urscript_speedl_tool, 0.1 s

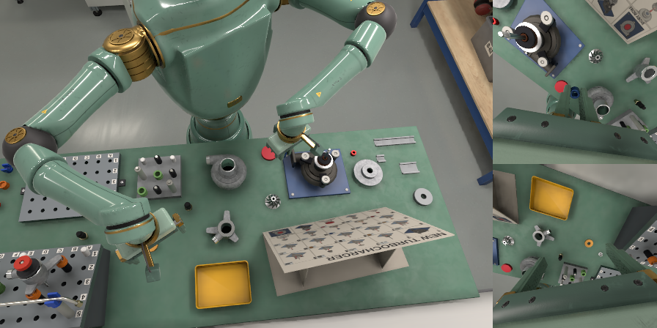R -191 729 136, 0 100 0, -82 0 -58, 110. L 118 816 410, 0 100 1, -81 1 -59, 17. Base. Camera 1014, 1 91 42, 100 -1 0

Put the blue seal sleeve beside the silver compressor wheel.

speedl(in_tool([0.000, 0.000, 0.000, 0.00, 0.00, 0.00]), a=5) # right
rq_move(0) # right
speedl(in_tool([-0.037, 0.065, 0.234, 0.00, 0.00, 0.00]), a=5) # left
rq_move(238) # left
set_base([0.000, 0.000, 0.00])
